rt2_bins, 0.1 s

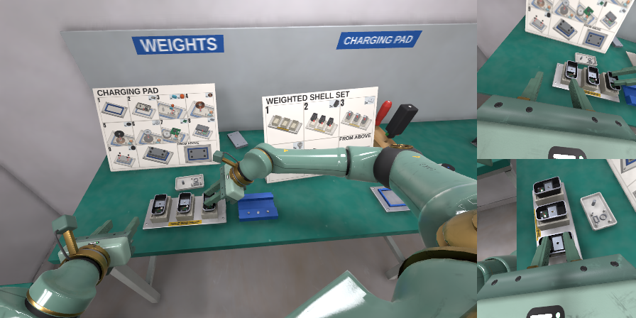R 492 -130 66, 29 66 -69, 92 -40 0, 27. L 478 96 126, 80 -30 -52, -35 -94 0, 52. Base. Head -29 44. Camera 138 -39 577, 63 -34 -70, -48 -88 0

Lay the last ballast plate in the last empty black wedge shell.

0 128 127 128 128 128 128 177 128 128 128 128 128 128 135 128 128 128 128 128
